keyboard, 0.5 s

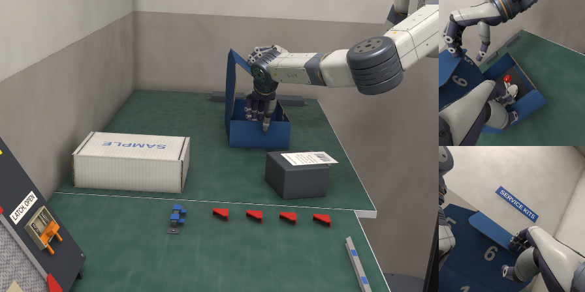R 125 325 1628, -85 53 -2, -53 -85 -1, 41, tips 15 19 124, 21 74 126, 4 76 126, -12 74 122, -27 78 109. L 149 454 1485, 0 100 5, 2 5 -100, 4, tips 16 -36 124, 21 -55 125, 4 -55 126, -13 -56 121, -27 -55 109. Camera 520, 2 33 94, 100 -5 0

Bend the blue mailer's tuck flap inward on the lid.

R> d5 r44 x3 index -1 1 1 middle 0 -1 0 L> thumb -3 30 13 index 1 -17 6 middle 0 -10 4 ring 0 -5 1 little -2 -6 1
